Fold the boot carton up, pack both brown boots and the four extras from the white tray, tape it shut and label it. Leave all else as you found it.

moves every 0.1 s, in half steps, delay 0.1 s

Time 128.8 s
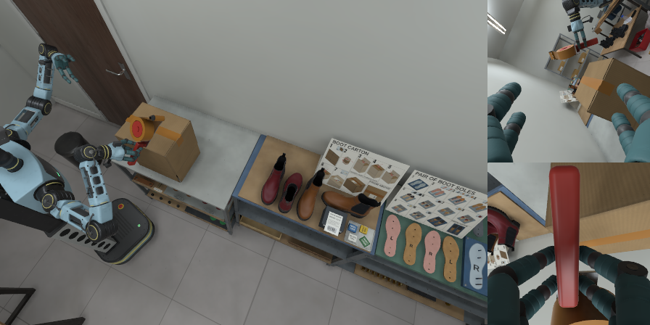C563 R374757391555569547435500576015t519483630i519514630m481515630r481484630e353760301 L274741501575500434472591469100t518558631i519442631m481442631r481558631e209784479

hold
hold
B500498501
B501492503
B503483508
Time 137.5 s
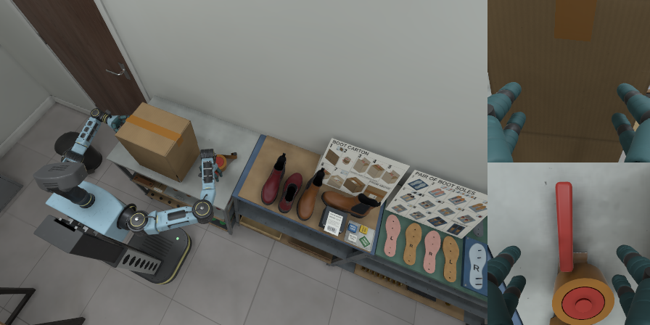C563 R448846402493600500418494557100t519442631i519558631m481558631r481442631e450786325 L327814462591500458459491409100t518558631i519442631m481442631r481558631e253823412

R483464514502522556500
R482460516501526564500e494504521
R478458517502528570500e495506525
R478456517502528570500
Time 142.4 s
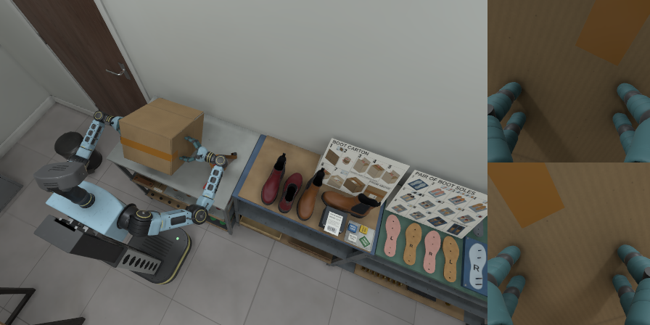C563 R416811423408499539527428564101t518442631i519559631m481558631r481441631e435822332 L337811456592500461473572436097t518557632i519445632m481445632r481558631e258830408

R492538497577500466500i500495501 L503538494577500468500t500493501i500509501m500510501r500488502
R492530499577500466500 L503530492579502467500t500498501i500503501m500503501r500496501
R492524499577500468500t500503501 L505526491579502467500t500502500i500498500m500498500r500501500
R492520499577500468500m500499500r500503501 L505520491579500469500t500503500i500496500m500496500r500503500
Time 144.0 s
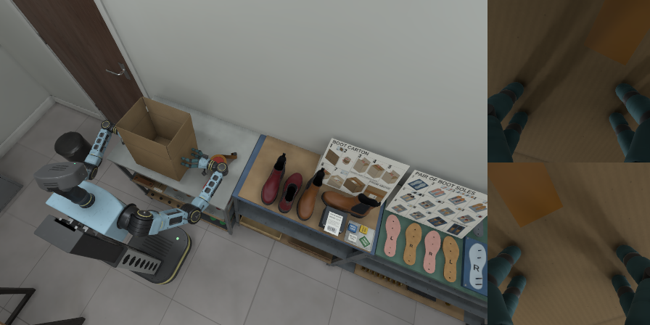C563 R415834422408500539466453418099t519442631i519557631m481558631r481442631e425830335 L336834455592499461535546582097t518557631i519444631m481444632r481555632e268838401

R509526491i500499501 L488528501510500497500i500499500
R521514488 L479514506
R529506485t500499500i500501500r500499500 L471506511t500501500i500498500m500498499r500502499
R529500487t500497499 L469500511
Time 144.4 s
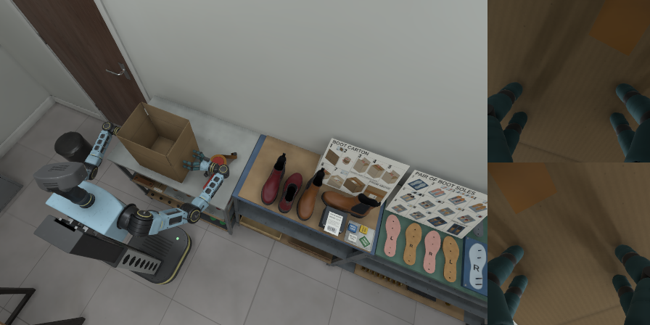C563 R418838420408500539465458416096t519445632i519557632m481558631r481444632e426830336 L334838456592499461535542584098t518557631i519443631m481444632r481557632e268837402

R523498487i500501499r500498499 L473498509
R513498491 L482498504
Ri500501500
hold
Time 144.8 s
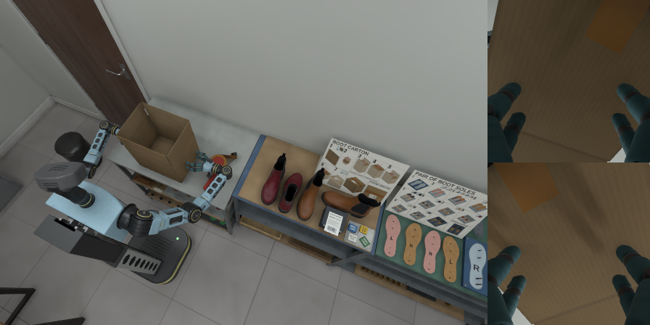C563 R421838419408500539465458417099t519442631i519557631m481558631r481442631e427828336 L330838458592500461535542584100t518558631i519442631m481442631r481558631e266836403

R500498498
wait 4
L502498498
hold
hold
hold
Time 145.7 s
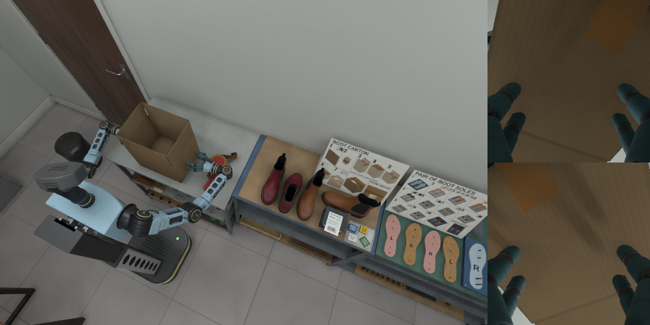C563 R422838419408500539465458417100t519442631i519558631m481558631r481442631e427828336 L330838458592500461535542584100t518558631i519442631m481442631r481558631e266836403

R503496494495500492500 L494496499501500508500
R509494491490502485500 L486494502504498520500
R518490484479504472500 L474490503506496538500e456484507
R526486477470508461500 L464486506510494555500
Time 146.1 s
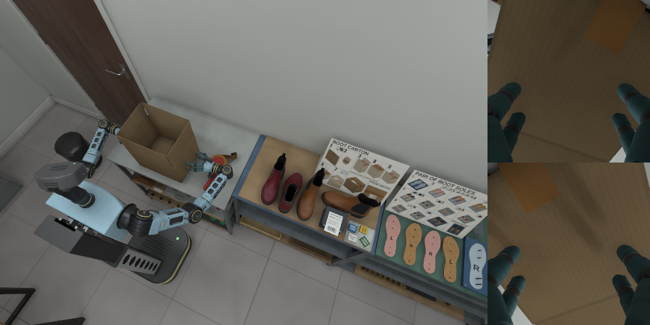C563 R423837418409509539461456419100t519442631i519558631m481558631r481442631e429828334 L329837458592510462530544585100t518558631i519442631m481442631r481558631e263835403

R533482470460510446500 L455480509512492571500
R539478468453512437500 L449476512513490583500
R543476467450512433500e555440470 L447474512512488589500
R543476467448512431500 L449476512510484589500t500494500i500506500m500506500r500493500e446424542
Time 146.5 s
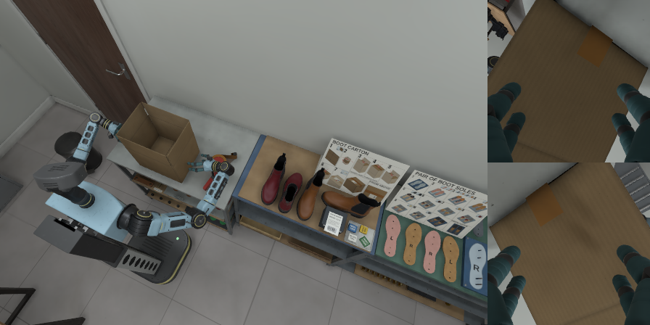C563 R430835413421550537440454435100t519442631i519558631m481558631r481442631e437821326 L320835460579553469504546589100t518558631i519442631m481442631r481558631e252827408

R543474467450510429500 L455478511501476582500t500488500i500512500m500512500r500488500e456424539
R541472467452510427500t500506500i500495500m500494500r500507500 L461482508492464571500t500496500i500501500m500502500r500497500e461424534
R539466468454508425500t500512500i500488500m500488500r500512500e530424519 L470484505480450558500t500493501i500512501m500512501r500487501e477444525
R535464470456504426500r500506500e529414523 L478486502473436549500t500496500i500504500m500504500r500496500e480452518
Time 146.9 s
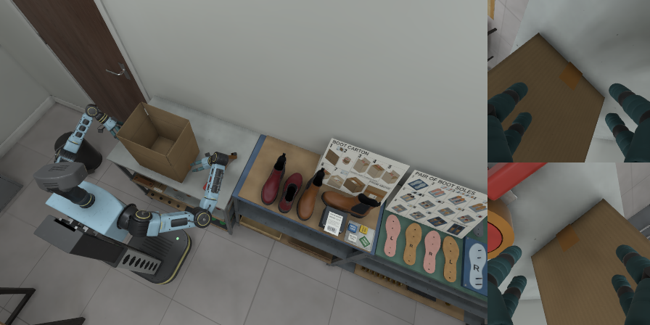C563 R438832407453586520419468451090t519447631i519554631m481554631r481447631e444810326 L313832462553582479467543584085t518550631i519449632m481450631r481550631e245815413

R533464472460502430500t500505500i500496500m500496500r500506500e525414523 L484488500470426539500i500503500e485462514
R527468475467502439500r500502500e517424522 L486488500470420535500i500501500m500503500r500497500e489472509
R520474480475500452500t500506500i500492500m500492500r500511500e508444519 L488488499471416531500t500489500i500517499m500518499r500482499
R514482484482500468500t500501500i500497500m500497500r500502500e504458518 L488490499473414531500t500501500i500501499m500500499r500501500
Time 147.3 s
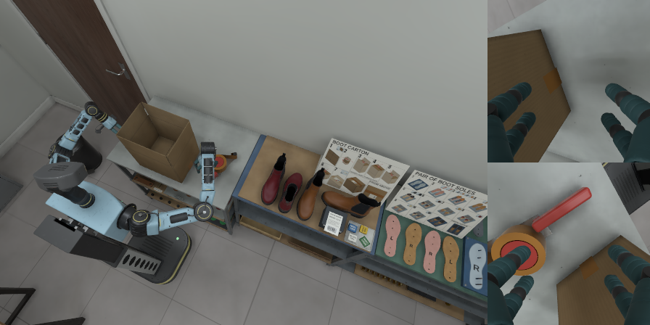C563 R444826403489599501410491457078t519454631i519548631m481548631r481453631e447796330 L310831463541590485425542551072t518544631i519456632m481458631r481542631e243809415

R507490491490500483500t500508500i500490500m500489500r500511500e501474510 L490490499475412529500t500502500i500498499m500496500e493474507
R504496496t500498500i500501500m500501500r500498500 L490490499477412527500m500491500r500509500e493472509
R500498496500500498500r500497500 L490488499479410524500e497480508
L488488497482410524500e499480508
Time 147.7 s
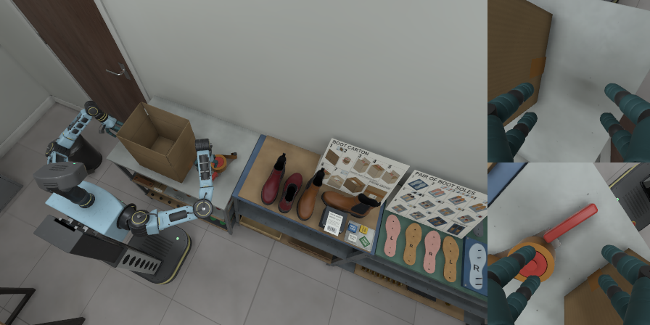C563 R445825402497600497410496457072t519456631i519544632m481544631r481457631e448793330 L308829463531595491405531499074t518545631i519455631m481455631r481545631e242806416

L488488497484410524500e499478508
L488488499486408522500e501480508
R500500498 L488490499490408519500e501480508
L488490499492406519500e501478508
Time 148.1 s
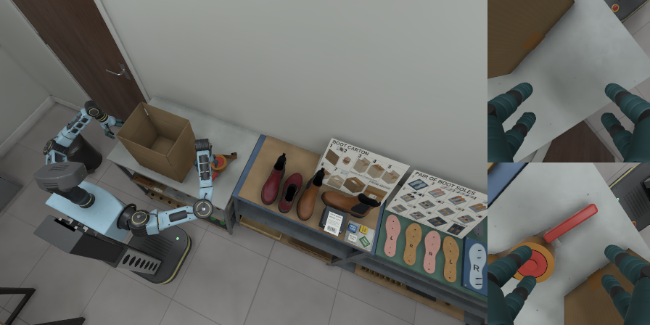C563 R445825402497600497410496457075t519454631i519545631m481545631r481454631e448793330 L306828463521598498417517447075t518546631i519455631m481454631r481546631e241802417

L490490499494406517500e503482508
L490488499496408517500e501476508
L490490499500414514500e501476508
L490492497501426512500
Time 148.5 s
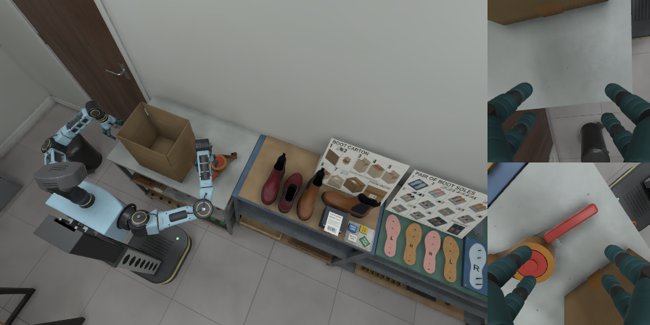C563 R445825402497600497410496457075t519454631i519545631m481545631r481454631e448793330 L304826464511599504456508411075t518546631i519454631m481454631r481546631e241798418

L492494497501442508500
L494496499500460504500e500484504
L498496498500478502500
hold
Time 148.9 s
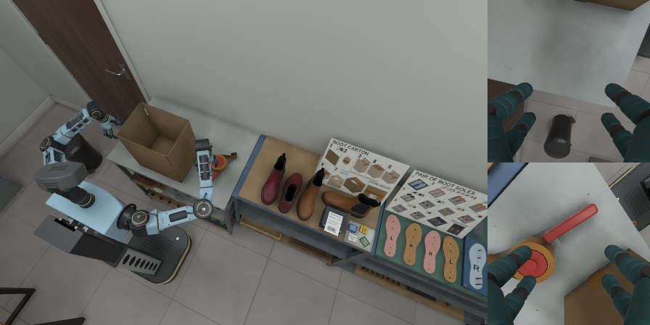C563 R445825402497600497410496457075t519454631i519545631m481545631r481454631e448793330 L303825464505600506482507402075t518546631i519454631m481454631r481546631e240795419

hold
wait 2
R500494498 L498494498
R500484498e498486504 L498484498e504486502
R498472498e498472504 L500472498e504474502
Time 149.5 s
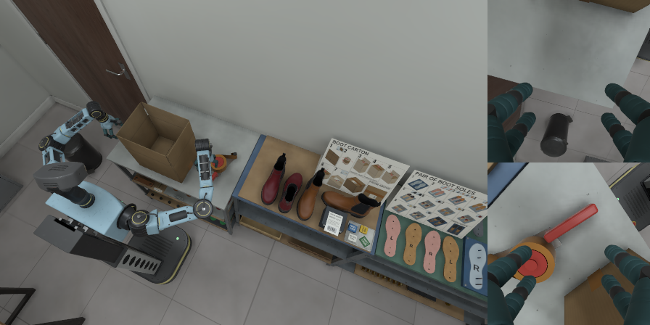C563 R445824402497600497410496457075t519454631i519545631m481545631r481454631e448792330 L303824464505600506483507402075t518546631i519454631m481454631r481546631e240795419

R498458498e498458504 L500460498e504458502
R498448498e498448504 L500450498e504450502
R500438498e499442506 L500438498e504444504
R500432498e499440506 L500430498e507442505
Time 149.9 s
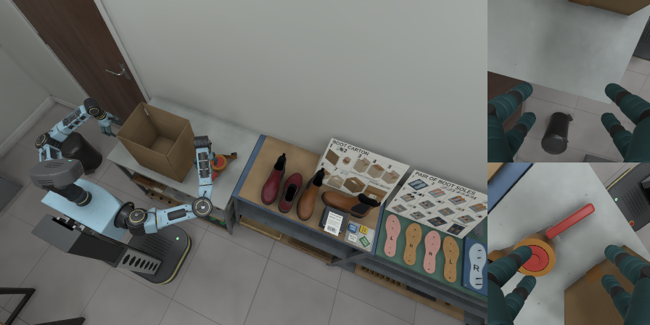C563 R445816402497600497410496457075t519454631i519545631m481545631r481454631e448784331 L303816464505600507483507402075t518546631i519454631m481454631r481546631e240786419

R500436496e499444506 L500436498e504444504
R500442496e498446504 L500442498e504446502
R498444496e498444504 L498442496e504446502
R498442498e498442504 L498442496e502444502
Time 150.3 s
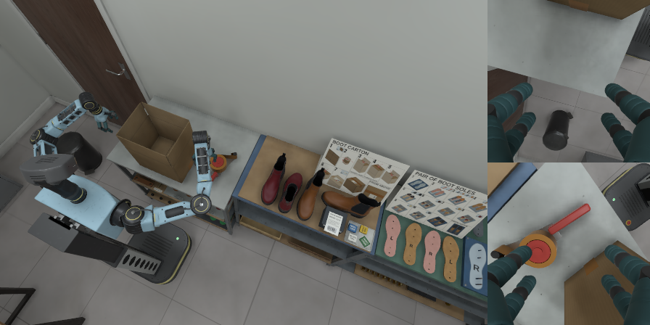C563 R445805402497600497410496457075t519454631i519545631m481545631r481454631e448774331 L303805464505600507483507402075t518546631i519454631m481454631r481546631e241777419

R498442498e498444504 L500442498e504444502
R500444498e498444504 L500444498e504444502
R500444498e498444504 L500444498e504444502
R500442498e498442504 L500440498e502444502
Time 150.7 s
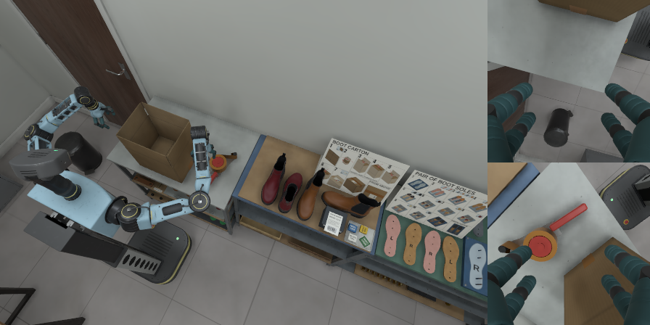C563 R445796402497600497410496457075t519454631i519545631m481545631r481454631e448764331 L303796464505600506483507402075t518546631i519454631m481454631r481546631e241767419

R500442498e498444504 L498442498e502444502
R500444496e498444504 L498444496e502446502
R500444496e498444504 L498444496e502446502
R498444496e498444504 L500444496e504446502
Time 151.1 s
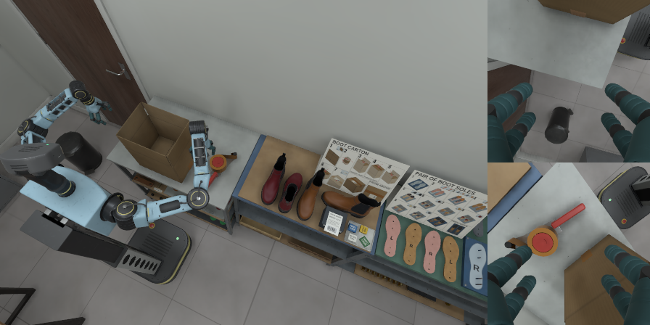C563 R445786402497600497410496457075t519454631i519545631m481545631r481454631e448755331 L303786464505600507483507402075t518546631i519454631m481454631r481546631e241757419

R498442498e498444504 L500442498e504444504
R498446498e498446504 L500448498e504446502
R500448498e498446504 L500448498e504446502
R500452498e498448502 L500450498e502446502
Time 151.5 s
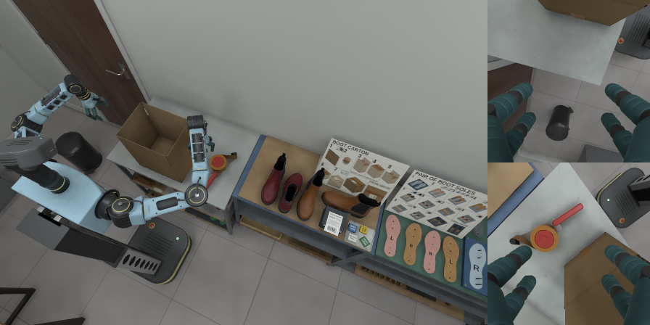C563 R445776402497600497410496457075t519454631i519545631m481545631r481454631e448745331 L303777464505600506483507402075t518546631i519454631m481454631r481546631e241748419

R500458496e498450502 L500456498e502450500
R500468496e498462502 L498468496e502462502
R500480496 L498482496e500476500
Le502492502
